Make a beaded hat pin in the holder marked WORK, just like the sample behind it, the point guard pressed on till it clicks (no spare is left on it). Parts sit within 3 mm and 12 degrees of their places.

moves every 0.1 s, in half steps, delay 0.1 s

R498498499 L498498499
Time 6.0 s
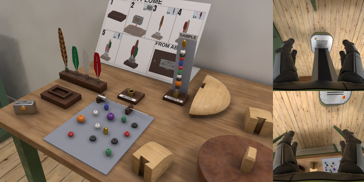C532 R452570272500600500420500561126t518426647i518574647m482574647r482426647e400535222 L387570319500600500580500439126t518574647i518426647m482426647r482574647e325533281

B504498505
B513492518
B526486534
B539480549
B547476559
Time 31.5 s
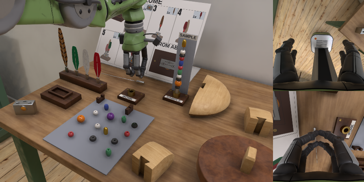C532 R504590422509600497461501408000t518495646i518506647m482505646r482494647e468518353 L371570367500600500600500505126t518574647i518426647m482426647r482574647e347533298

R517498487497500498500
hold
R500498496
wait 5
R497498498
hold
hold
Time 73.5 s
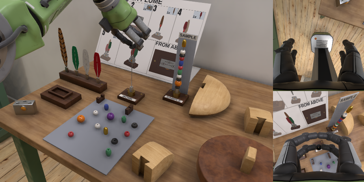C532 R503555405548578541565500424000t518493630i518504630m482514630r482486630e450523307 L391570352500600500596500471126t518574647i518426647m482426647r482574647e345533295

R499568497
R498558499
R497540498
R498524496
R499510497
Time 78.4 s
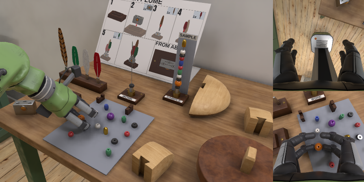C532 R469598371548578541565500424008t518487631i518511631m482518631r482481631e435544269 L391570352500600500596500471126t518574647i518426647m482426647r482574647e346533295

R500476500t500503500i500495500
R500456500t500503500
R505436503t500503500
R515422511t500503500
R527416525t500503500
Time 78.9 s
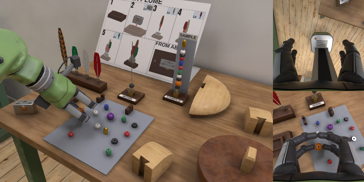C532 R469589372548578541565500424000t518491631i518505631m482518631r482481631e435542269 L391570352500600500596500471126t518574647i518426647m482426647r482574647e346533295

R540418539t500504499
R546422548t500499499i500498498m500498499r500502499
R551424548t500501498i500494497m500495498r500505498
R551424548t500502498i500493496m500494497r500506497
R551424548t500503498
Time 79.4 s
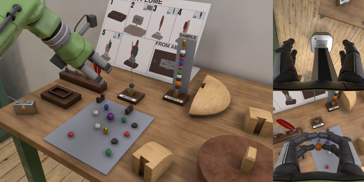C532 R479570381548578541565500424000t518492631i518506631m482517631r482481631e438535282 L391570352500600500596500471126t518574647i518426647m482426647r482574647e346533295

R551426548
R551432548r500505498
R550450550
R551466548
R544484539
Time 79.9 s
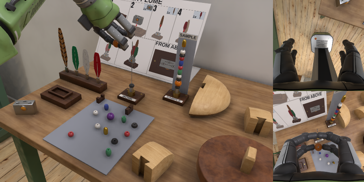C532 R494551396548578541565500424000t518492630i518504631m482516630r482483630e445525300 L391570351500600500596500471126t518574647i518426647m482426647r482574647e345533295

R532494532
R523498520
R512498511
R505500503
hold
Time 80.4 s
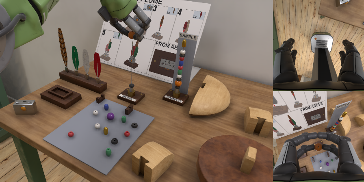C532 R503549405548578541565500424000t518492630i518504631m482516630r482483630e450520308 L391570352500600500596500471126t518574647i518426647m482426647r482574647e345533295

hold
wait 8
R498498499
hold
hold
R498502496
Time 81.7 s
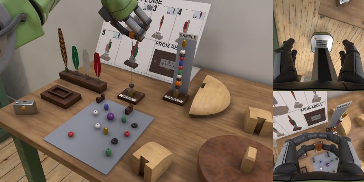C532 R503549405548578541565500424000t518492630i518504631m482516630r482483630e450520308 L391570352500600500596500471126t518574647i518426647m482426647r482574647e345533295

R498506496
R498510496
R499514497
R499526497
R498538499
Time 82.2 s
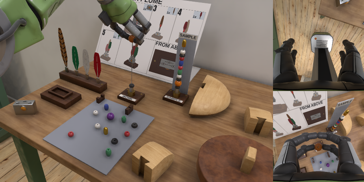C532 R503552405548578541565500424000t518492630i518504631m482516630r482483630e450521307 L391570351500600500596500471126t518574647i518426647m482426647r482574647e345533295

R498554499
R499568497
R499572497
R499564497
R498548496
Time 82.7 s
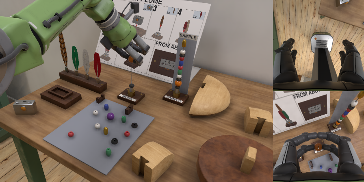C532 R503569405548578541565500424000t518492630i518504631m482516630r482483630e449527306 L391570352500600500596500471126t518574647i518426647m482426647r482574647e345533295

R498532496
R498516499
hold
hold
R499498497
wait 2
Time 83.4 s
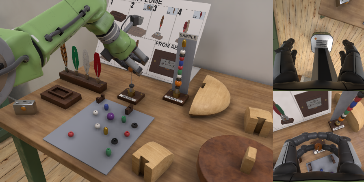C532 R503575405548578541565500424000t518492630i518504631m482516630r482483630e449529305 L391570352500600500596500471126t518574647i518426647m482426647r482574647e345533295

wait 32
Rt500501498i500497497m500496498r500504498
Rt500494500i500506499m500501499r500500499
Rt500487502i500516500m500506500r500496500
Rt500486502i500519501m500507501r500494501
Rt500490500m500507501r500494501
Rt500495500m500504501r500497501
Rt500499499m500501500r500499500
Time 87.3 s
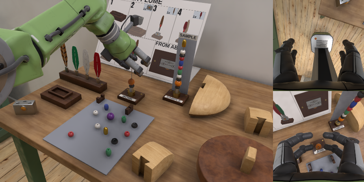C532 R503575405548578541565500424023t518479632i518518630m482521630r482479631e449529305 L391570352500600500596500471126t518574647i518426647m482426647r482574647e345533295

hold
hold
hold
R491498492
R479498481500502500500
R463498467500504500500
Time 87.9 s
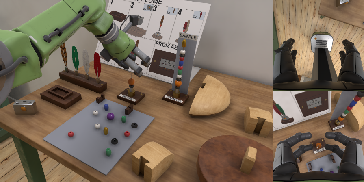C532 R502575404548578541565500424031t518477630i518523631m482524631r482477631e449530305 L391570352500600500596500471126t518574647i518426647m482426647r482574647e345533295

R453498454500504500500
R463510440500508500500t500502500i500499500m500499500r500501500
R494528427500512500500t500504499i500495498m500496498r500505498
R521540420500514500500t500503500i500498500m500498500r500502500
R534544421500514500500t500499500i500499500m500499500r500501500
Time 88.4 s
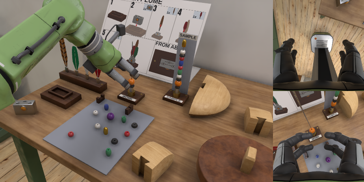C532 R495578391550577538560500420028t518479630i518522631m482523630r482478631e443536292 L391570351500600500596500471126t518574647i518426647m482426647r482574647e345533295

R536542426498514499500t500501499i500497499m500497499r500503499
R533538436498512499500t500499500i500500501m500500501r500500501
R527530446500510500500t500501500i500497499m500497499r500503499
R520524454500508500500t500501501i500499501m500499501r500501501
R516516465500506500500t500501500i500498499m500498499r500502499
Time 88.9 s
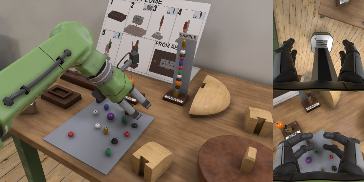C532 R504589371554578532550501414024t518480630i518519630m482520630r482481630e442541280 L391570352500600500596500471126t518574647i518426647m482426647r482574647e345533295

R511512476498506499500t500503499i500495498m500495498r500505498
R505506487t500501500i500499500m500499500r500501500
Ri500501501m500501501r500499501
Rm500502502
hold
hold
